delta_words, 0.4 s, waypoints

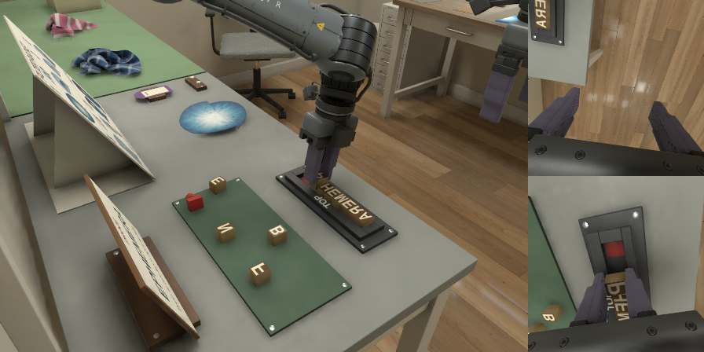R 102 459 646, -15 98 -10, 82 18 54, 27. L 380 279 578, 0 100 0, 84 0 55, 94. Camera 1305, 0 58 81, 100 0 0

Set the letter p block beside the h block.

R right 3 down 7 near 1 tipaway 3 tipright 4 close 27
